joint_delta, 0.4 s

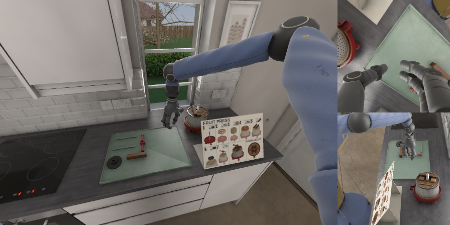R joints 113 20 -118 100 -66 18 33, 771 -31 1085, -1 1 -100, -71 70 2, 29, tips 0 -27 177, 15 25 178, -15 25 178. Torso joints 794. Base. Camera 146 -6 1626, 81 -1 -58, -1 -100 0

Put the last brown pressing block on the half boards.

R483424503543541469388499t500500500i500500500m500500500 T499 B500500500
